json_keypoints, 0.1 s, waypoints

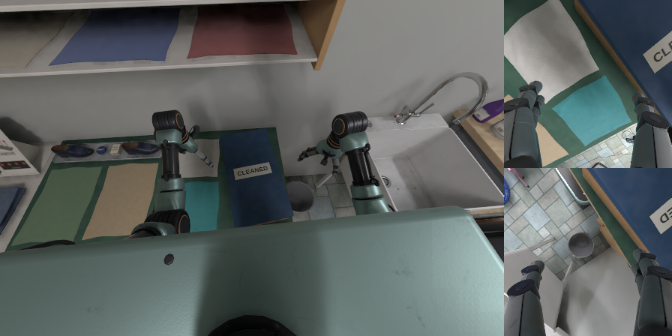R 419 -312 217, -3 6 -100, 56 83 3, 126, tips 0 -75 146, 12 74 147, -12 74 147. L 517 194 198, 4 -8 -100, -61 -79 4, 126, tips 0 75 145, 12 -74 147, -12 -74 147. Base. Head -6 63. Camera 119 -10 835, 45 -4 -89, -10 -100 0
{"right": {"points": [422.6, -319.4, 336.9, 377.9, -372.4, 214.7, 459.5, -251.3, 219.6], "thumb": [0.0, -74.9, 145.6], "index": [11.5, 73.7, 146.7], "middle": [-11.5, 73.7, 146.7]}, "left": {"points": [512.1, 203.7, 317.5, 472.7, 135.8, 201.0, 562.0, 251.3, 195.1], "thumb": [0.0, 75.2, 145.4], "index": [11.5, -74.1, 146.5], "middle": [-11.5, -74.1, 146.5]}, "base": [0.0, 0.0, 0.000], "head": [-0.098, 1.099]}

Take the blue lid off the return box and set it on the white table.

{"right": {"points": [422.2, -315.1, 337.6, 376.8, -367.7, 215.5, 460.5, -248.0, 220.3], "index": [11.5, 73.6, 146.8], "middle": [-11.5, 73.6, 146.8]}, "left": {"points": [508.6, 205.3, 317.1, 468.2, 137.8, 200.7, 559.5, 251.7, 194.7]}, "base": [-0.2, 0.4, 0.000], "head": [-0.093, 1.097]}
